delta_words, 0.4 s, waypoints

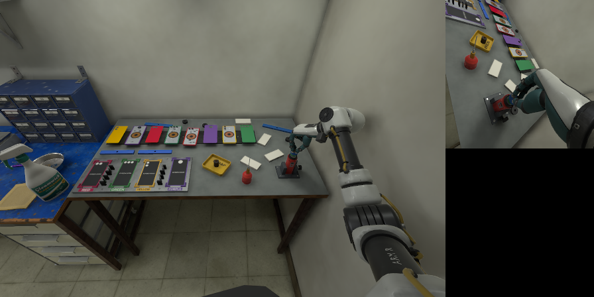R 298 531 566, -4 100 4, -66 -6 75, 3, tips 15 37 124, 24 54 125, 6 55 125, -10 40 66, -21 39 60. Base. Head -13 42. Camera 682, 0 68 73, 100 0 0

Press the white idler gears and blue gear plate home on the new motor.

R right 1 down 12 near 2 tipaway 0 open 1t500501500i500503500m500501501r500500500l500500499 B500500500
